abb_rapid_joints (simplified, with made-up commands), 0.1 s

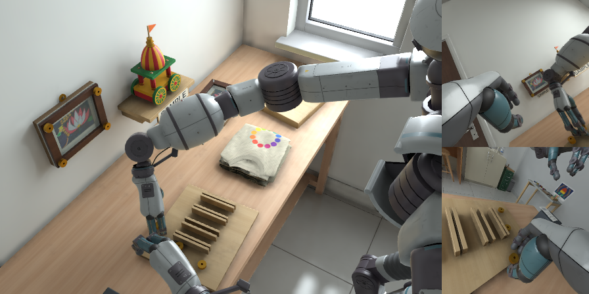R joints 93 -8 -94 44 117 -71 -88, 688 287 32, -1 0 -100, -65 76 1, 38, tips 21 29 153, 34 87 155, 9 87 154. L joints 122 112 -129 129 -81 -20 150, 533 472 247, 75 -15 -64, -63 13 -77, 24, tips 21 -35 153, 30 -80 155, 6 -80 155. Torso joints 490. Base. Camera 115 820 1112, 38 -60 -71, -85 -53 -1
T_ROB_R: MoveAbsJ [93.5,-7.9,-94.4,43.7,117.3,-70.9,-87.8], v10, fine, tool0;
T_ROB_R: g_MoveTo 37.9;
T_ROB_R: Set_thumb [21.1,28.6,153.1];
T_ROB_R: Set_index [33.6,86.8,154.5];
T_ROB_R: Set_middle [8.7,87.0,154.3];
T_ROB_L: MoveAbsJ [122.0,112.3,-129.4,128.8,-81.2,-20.0,150.4], v10, fine, tool0;
T_ROB_L: g_MoveTo 24.5;
T_ROB_L: Set_thumb [21.4,-35.3,153.3];
T_ROB_L: Set_index [30.2,-79.9,154.5];
T_ROB_L: Set_middle [6.2,-80.4,154.7];
Set_torso [489.9];
Set_base [0.0,0.0,0.0];

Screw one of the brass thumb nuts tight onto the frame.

T_ROB_R: MoveAbsJ [93.6,-7.7,-94.5,44.2,117.0,-70.8,-87.5], v20, fine, tool0;
T_ROB_R: g_MoveTo 27.1;
T_ROB_R: Set_thumb [21.1,35.6,153.1];
T_ROB_R: Set_index [33.6,79.8,154.5];
T_ROB_R: Set_middle [8.7,80.0,154.3];
T_ROB_L: MoveAbsJ [122.0,112.4,-129.4,128.9,-81.2,-20.0,150.4], v10, fine, tool0;
T_ROB_L: g_MoveTo 24.3;
T_ROB_L: Set_thumb [21.3,-34.9,153.3];
T_ROB_L: Set_middle [6.2,-80.5,154.8];
